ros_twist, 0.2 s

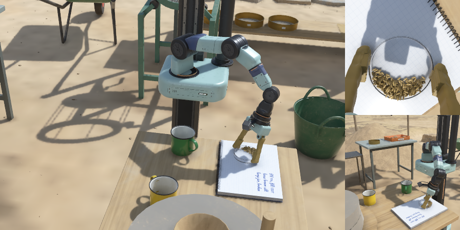R 306 261 32, 22 -26 -94, -76 -64 0, 86. Camera 1607 172 951, -85 -12 -52, -15 99 3

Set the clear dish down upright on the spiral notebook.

twist: {linear: {x: 0.002, y: -0.001, z: 0.000}, angular: {x: 0.00, y: 0.00, z: 0.00}}
gripper: {position: 0.100}
